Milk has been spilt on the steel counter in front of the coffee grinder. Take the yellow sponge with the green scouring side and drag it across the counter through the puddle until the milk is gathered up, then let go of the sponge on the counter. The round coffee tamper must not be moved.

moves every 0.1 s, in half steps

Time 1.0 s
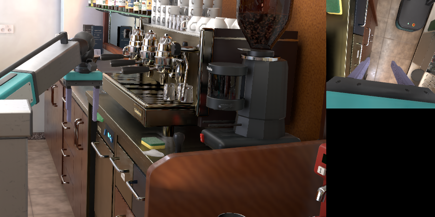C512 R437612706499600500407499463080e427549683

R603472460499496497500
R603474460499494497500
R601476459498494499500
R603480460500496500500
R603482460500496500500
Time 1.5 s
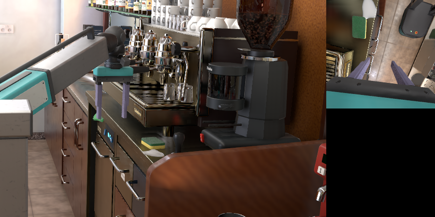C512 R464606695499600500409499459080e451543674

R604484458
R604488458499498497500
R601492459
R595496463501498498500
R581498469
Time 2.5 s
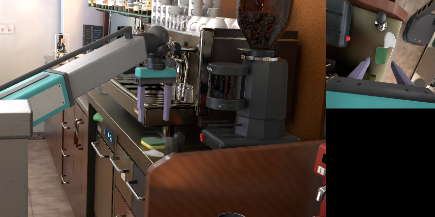C512 R498603681500600500409500457080e483541662

hold
hold
hold
R500512500
R500528500
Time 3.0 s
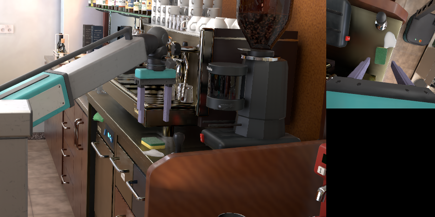C512 R498605681500600500409500458080e482541662

R503552497500498500500
R506568496500496500500
R504570495
R501560498500498500500
R500540500
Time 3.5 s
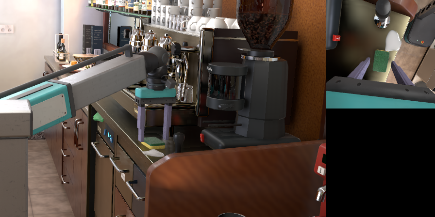C512 R498621680500600500410500456080e483555661

R500522500
R500508500
R500502500
hold
hold
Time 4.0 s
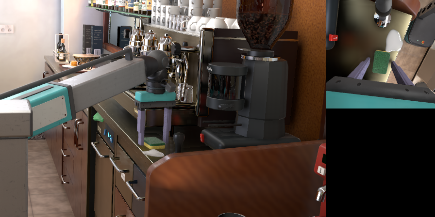C512 R498623680500600500410500456080e483558661

R500500500500500500463
hold
hold
hold
hold
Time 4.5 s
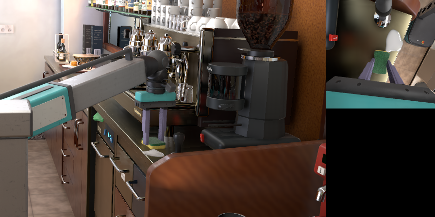C512 R498623680500600500410500456044e483558661

hold
R499500496
R501502490
R501504479500498500500
R503504467
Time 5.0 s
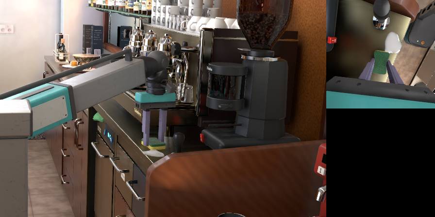C512 R498623677500600500411500455044e483558659

R504502459500498500500
R504502457
R502502458499498502500
R501502460497496501500
R501502460498496499500
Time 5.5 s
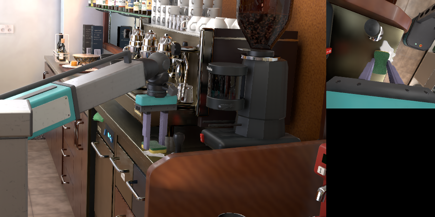C512 R499623666500600500412500453044e483559649

R501500460
R501500462500498500500
R497502465
R494502468500498500500
R492500470
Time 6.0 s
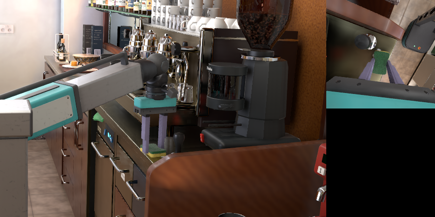C512 R498623657500600501413500451044e482559639

R490500473
R491502478
R493502491
R497500508
R502500524
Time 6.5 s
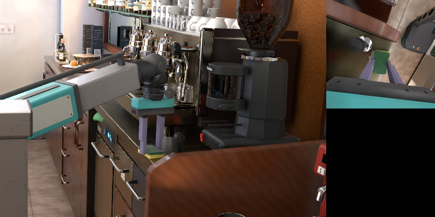C512 R497623654500600500413500451044e480559636

R508502539
R511500546
R513500547
R513500536
R509498524
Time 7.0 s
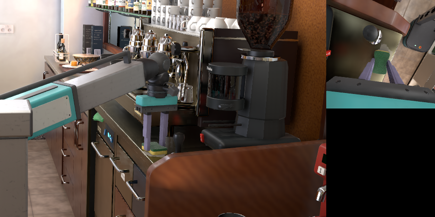C512 R500623665500600500413500451044e483558646

R504498512
hold
hold
hold
R500500500500500500536
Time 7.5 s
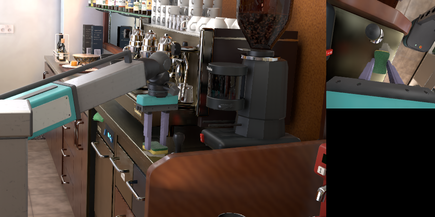C512 R500623666500600500413500451044e484558647

hold
hold
hold
hold
hold
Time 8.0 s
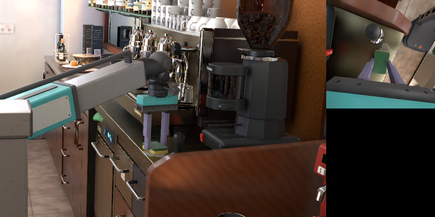C512 R500623665500600500413500451058e484558647

hold
hold
hold
hold
R500494500
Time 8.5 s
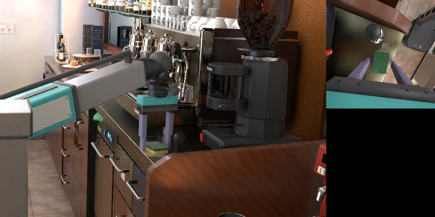C512 R500623665500600500413500451080e484558647

R500486500
R500468500
R497448501
R494428500
R487416495
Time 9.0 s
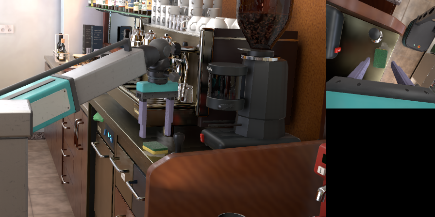C512 R499610665500600500413500451080e483549647

R483418494
R481430493
R484450497
R491468497
R494484498
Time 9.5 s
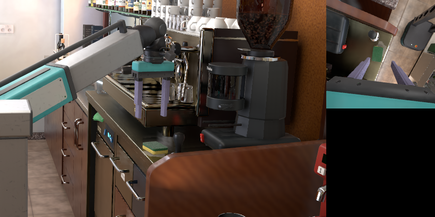C512 R496596664500600500413500451080e480535646

hold
hold
hold
hold
hold
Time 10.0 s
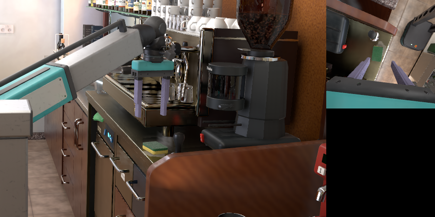C512 R495595664500600500413500451080e480534646

hold
hold
hold
hold
hold
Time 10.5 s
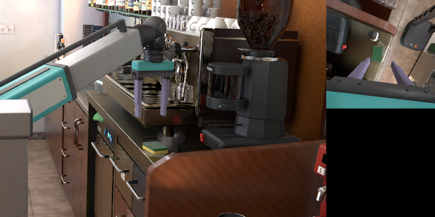C512 R495596664500600500413500451080e480534646

hold
hold
hold
hold
hold
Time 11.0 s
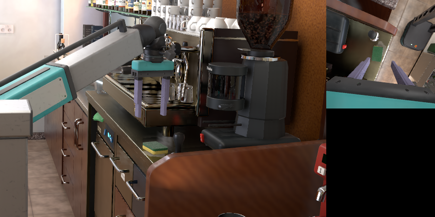C512 R495596664500600500413500451080e480534646

done
